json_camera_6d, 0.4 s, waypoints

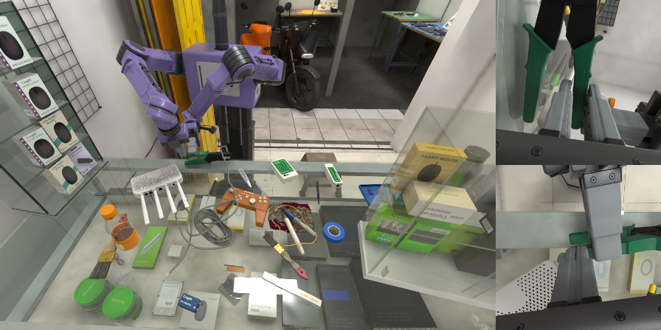R -245 -49 849, 7 56 83, 98 -17 4, 0. L -214 -45 874, 15 79 -59, 0 -60 -80, 18. Base. Camera 1608, -1 -74 -67
{"right": {"position": [-0.245, -0.049, 0.849], "rotation": [-0.165, -0.812, 0.559, 0.984, -0.173, 0.039], "gripper": 0.000}, "left": {"position": [-0.214, -0.045, 0.874], "rotation": [0.988, -0.124, 0.088, -0.003, -0.595, -0.804], "gripper": 0.018}, "base": [0.000, 0.000, 0.000]}

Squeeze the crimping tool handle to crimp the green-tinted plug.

{"right": {"position": [-0.246, -0.042, 0.851], "rotation": [-0.167, -0.820, 0.547, 0.984, -0.175, 0.038], "gripper": 0.005}, "left": {"position": [-0.215, -0.039, 0.875], "rotation": [0.987, -0.151, 0.060, -0.040, -0.585, -0.810], "gripper": 0.000}, "base": [0.000, 0.000, 0.000]}
